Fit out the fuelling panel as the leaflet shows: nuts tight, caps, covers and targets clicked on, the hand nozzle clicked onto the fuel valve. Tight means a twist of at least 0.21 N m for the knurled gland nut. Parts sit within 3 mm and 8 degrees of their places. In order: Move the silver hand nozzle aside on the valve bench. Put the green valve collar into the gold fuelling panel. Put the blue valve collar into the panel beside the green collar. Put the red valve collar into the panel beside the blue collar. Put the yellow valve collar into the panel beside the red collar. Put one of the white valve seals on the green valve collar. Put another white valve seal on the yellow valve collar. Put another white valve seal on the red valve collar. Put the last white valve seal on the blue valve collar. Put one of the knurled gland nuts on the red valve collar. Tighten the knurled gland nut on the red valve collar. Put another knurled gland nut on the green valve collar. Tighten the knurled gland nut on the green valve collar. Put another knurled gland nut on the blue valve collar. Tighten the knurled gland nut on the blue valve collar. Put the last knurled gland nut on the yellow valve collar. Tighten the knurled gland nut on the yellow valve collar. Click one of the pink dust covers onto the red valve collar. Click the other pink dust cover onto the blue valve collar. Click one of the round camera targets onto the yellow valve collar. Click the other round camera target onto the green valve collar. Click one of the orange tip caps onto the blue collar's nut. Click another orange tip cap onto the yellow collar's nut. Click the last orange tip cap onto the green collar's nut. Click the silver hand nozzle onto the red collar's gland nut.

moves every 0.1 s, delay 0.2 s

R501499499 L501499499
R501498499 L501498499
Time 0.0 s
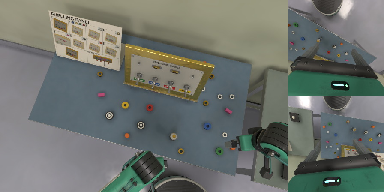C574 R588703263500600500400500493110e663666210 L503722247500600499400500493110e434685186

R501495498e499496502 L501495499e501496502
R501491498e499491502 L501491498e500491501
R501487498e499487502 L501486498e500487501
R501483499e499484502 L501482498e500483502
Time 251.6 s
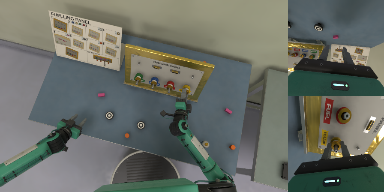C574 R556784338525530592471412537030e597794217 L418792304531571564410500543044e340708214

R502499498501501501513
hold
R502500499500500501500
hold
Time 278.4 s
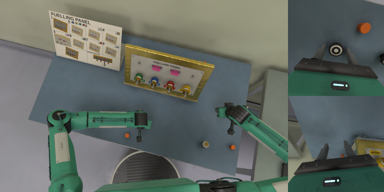C574 R604794316498594534400500493051e662716228 L496826297500600500403500526054e406746290

L499499499500500500490
L499499499501500500490
L499499499501500500490
hold
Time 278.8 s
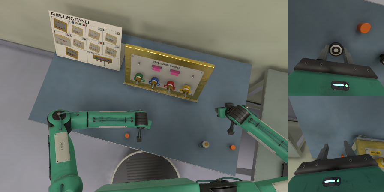C574 R604794316498594534400500493051e662716228 L496825297500600500403500526046e406746290

hold
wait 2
L500485499501500500500
L501470501504500499500e496485507
L507463506509501496500e496482508
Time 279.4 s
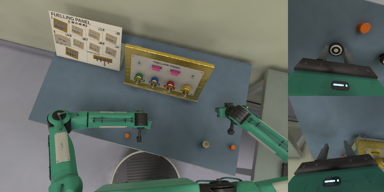C574 R604794316498594533400500493051e662716228 L496823297500600501403500526046e406745290

L514464510513503493500e498486506
L519468514516504491500e500489505
L522473516517504491500
L524475517516504491500
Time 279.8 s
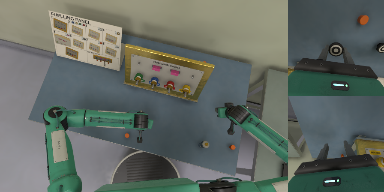C574 R604794316498594534400500493051e662716228 L502809301509598518405504530046e405739293

L525475517516503490500
L527474517517503490500
L529474517517503490500
L531472518517501491500e517500506
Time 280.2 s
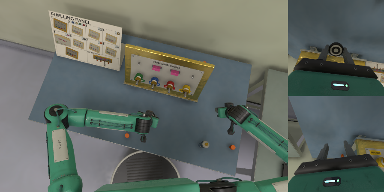C574 R604794316498594533400500493051e662716228 L513798309524589540407509536046e407738294

L533472520517500491500e522499507
L538471521518499492500e528501508
L541469521518498492500e534503507
L541466520518497494500e539501508
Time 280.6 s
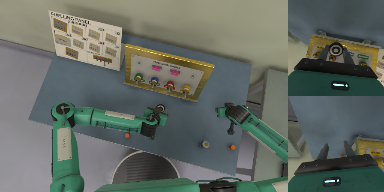C574 R604794316498594534400500493051e662716228 L528786318535572560409511539046e417738297

L539464518518496495500e544498507
L538462514518494497500e547495507
L536460512518492499500e550491506
L532462513518492500500e550488504
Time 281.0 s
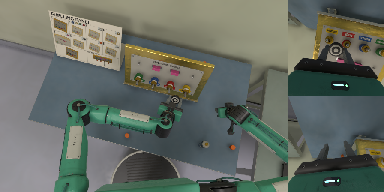C574 R604794316498594533400500493051e662716228 L546771326535551578407508536046e435737300

L529467516517492501500e545487502
L519483520511495501500e529492500
L509498521506498500500e513497499
L502502514
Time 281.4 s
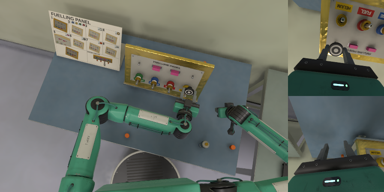C574 R605794316498594534400500493051e662716228 L559759333525533591404500527046e453733301

L499501504
hold
hold
hold
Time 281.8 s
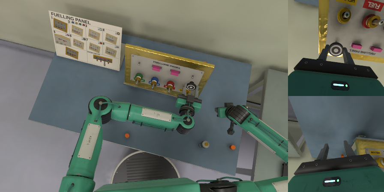C574 R604794316498594534400500493051e662716228 L559760337525530592404500527046e453732301

hold
L501501507
L503504515
L504504514
